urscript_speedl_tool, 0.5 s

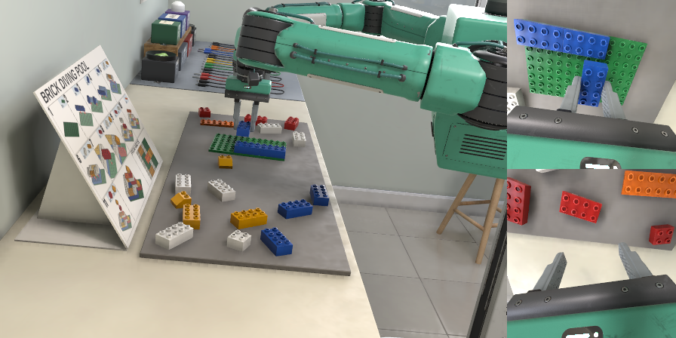R 34 433 1720, 0 100 0, -96 0 -30, 78. L 24 454 1451, 0 100 0, -100 0 9, 30. Base. Camera 523, 4 37 93, 99 -10 0

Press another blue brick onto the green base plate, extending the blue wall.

speedl(in_tool([0.000, 0.000, 0.000, 0.00, 0.00, 0.00]), a=5) # right
rq_move(73) # right
speedl(in_tool([-0.004, -0.005, 0.046, 0.00, 0.00, 0.00]), a=5) # left
rq_move(253) # left
set_base([0.000, 0.000, 0.000])
